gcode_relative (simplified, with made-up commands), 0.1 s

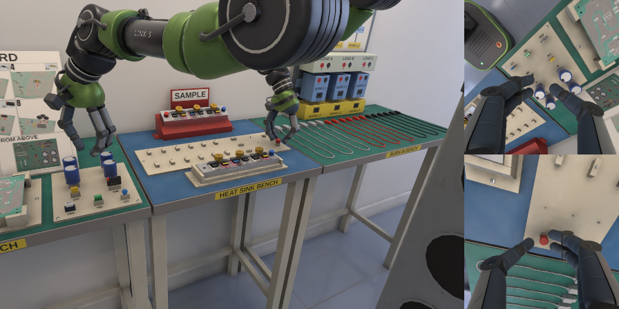R 508 -162 32, 0 0 -100, 94 34 0, 23, tips 0 -21 145, 12 19 146, -12 20 146. L 446 392 113, 0 0 -100, 71 70 0, 24, tips 0 21 145, 12 -20 146, -12 -20 146. Base. Camera -190 427 392, 77 -46 -43, -48 -87 7

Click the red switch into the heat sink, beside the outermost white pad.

T1 G91 G1 X0.2 Y0.0 Z-0.9 A0.0 B0.0 C0.0 S23.3
T2 G91 G1 X0.0 Y0.0 Z0.0 A0.0 B0.0 C0.0 S24.1
